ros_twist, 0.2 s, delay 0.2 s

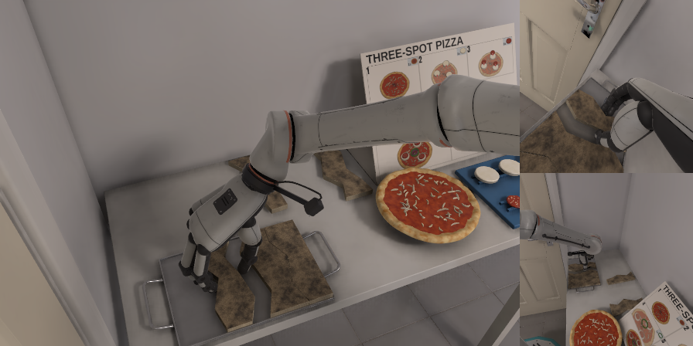R 664 -34 25, -1 3 -100, 64 77 2, 46, tips 22 35 176, 34 102 178, 10 102 177, -15 61 79, -31 59 72. Base. Camera 403 384 726, 31 -67 -68, -91 -41 -1

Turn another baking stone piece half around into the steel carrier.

twist: {linear: {x: 0.007, y: 0.008, z: 0.002}, angular: {x: -0.02, y: 0.03, z: 0.00}}
gripper: {position: 0.048}
thumb: {thumb_x: 0.000, thumb_y: 0.000, thumb_z: 0.000}
index: {index_x: 0.000, index_y: 0.000, index_z: 0.000}
middle: {middle_x: 0.000, middle_y: 0.000, middle_z: 0.000}
ring: {ring_x: 0.000, ring_y: 0.000, ring_z: 0.000}
little: {little_x: 0.005, little_y: 0.000, little_z: 0.000}
cmd_vel: {linear: {x: 0.000, y: 0.000}, angular: {z: 0.00}}
